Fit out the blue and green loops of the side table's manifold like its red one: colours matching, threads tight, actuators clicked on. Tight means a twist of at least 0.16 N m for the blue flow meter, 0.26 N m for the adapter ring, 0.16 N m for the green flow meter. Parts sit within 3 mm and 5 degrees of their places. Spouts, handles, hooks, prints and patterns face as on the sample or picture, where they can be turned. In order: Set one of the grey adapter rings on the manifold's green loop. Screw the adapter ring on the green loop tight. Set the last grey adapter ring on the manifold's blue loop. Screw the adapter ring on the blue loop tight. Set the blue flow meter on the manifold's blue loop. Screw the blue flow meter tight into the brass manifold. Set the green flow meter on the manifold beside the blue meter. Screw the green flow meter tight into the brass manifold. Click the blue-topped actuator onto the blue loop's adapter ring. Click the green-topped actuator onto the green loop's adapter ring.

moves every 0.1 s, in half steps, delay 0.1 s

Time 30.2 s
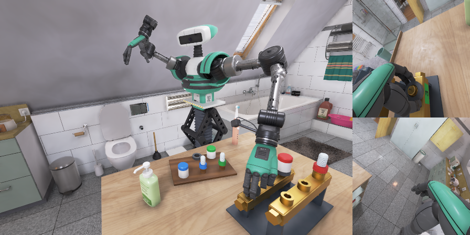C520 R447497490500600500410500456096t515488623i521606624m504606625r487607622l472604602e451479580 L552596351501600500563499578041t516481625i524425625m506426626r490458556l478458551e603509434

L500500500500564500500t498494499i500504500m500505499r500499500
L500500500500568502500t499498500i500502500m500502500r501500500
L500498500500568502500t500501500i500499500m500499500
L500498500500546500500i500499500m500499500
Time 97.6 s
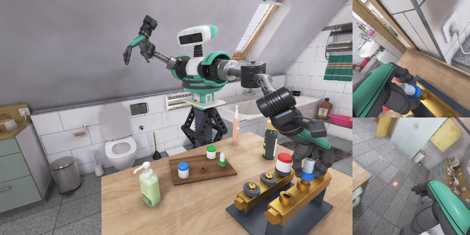C520 R447497490500600500410500455096t515488623i521606624m504606625r487607622l472604602e451479580 L581576341500600500400500497025t516475624i524435625m506435625r490457556l478458551e577519423

L500516500500506500500
L500508498500532500500
L500502498500560500500
L500502498500586502500t501482495i499509497
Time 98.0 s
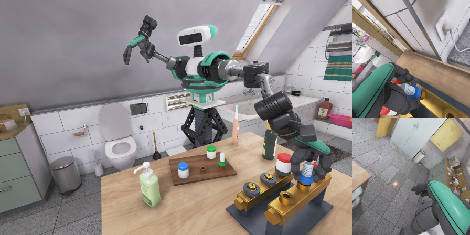C520 R447497491500600500410500455096t515488623i521606624m504606625r487607622l472604602e451479580 L581578340501600500401501512025t515475624i523435625m506435625r490457556l478458551e581519423

L502502498500602502500e607480549
L500502498500608500500m500507497
L500502500498608500500t501481495e584486555
L498502500498608500500t501479494i498509497m500508497
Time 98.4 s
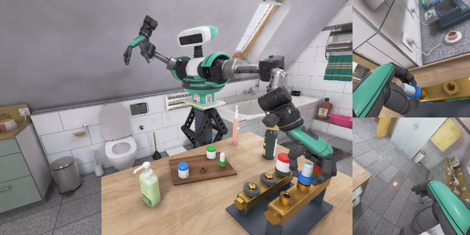C520 R447497491500600500410500455096t515488623i521606624m504606625r487607622l472604602e451480580 L581578340501600500434500575024t515475624i524436625m506436625r490457556l478458551e601515432

L498502500500608502500i498510497
L500500500498598500500
L500500498498586500500t502479494i498511497m500509497
L500498498498582500500
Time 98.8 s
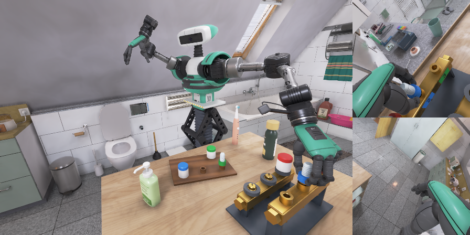C520 R447497491500600500410500456096t515488623i521606624m504606625r487607622l472604602e451479580 L581579340501600500501500600024t515474624i523435625m506435625r490457556l478458551e612513441

L500498498498580500500
L502500498500580502500
L500502500500578500500
L500502500500576500500t501480494
